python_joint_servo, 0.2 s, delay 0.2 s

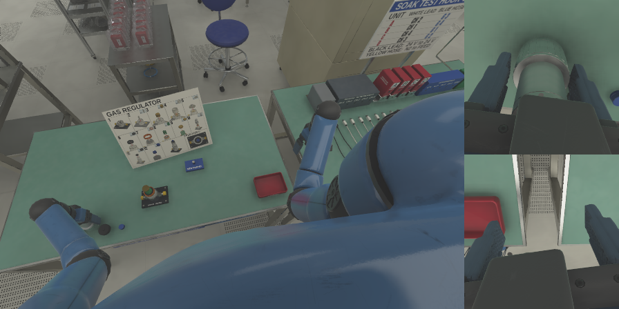R joints 43 11 100 0 -111 -43, 385 -495 177, 0 0 -100, 0 -100 0, 94. L joints 33 21 60 0 -81 -43, 475 473 35, 0 0 -100, -17 -98 0, 68. Torso joints 828. Base. Camera 91 -25 916, 45 -19 -87, -39 -92 0
right.servo_j([0.743, 0.188, 1.745, 0.000, -1.933, -0.743])
right.gripper.move(0.094)
left.servo_j([0.580, 0.365, 1.043, 0.003, -1.410, -0.754])
left.gripper.move(0.068)
torso.move(0.828)
base.move(0.000, 0.000, 0.000)

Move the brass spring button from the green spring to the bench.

left.servo_j([0.578, 0.339, 1.192, 0.003, -1.533, -0.753])
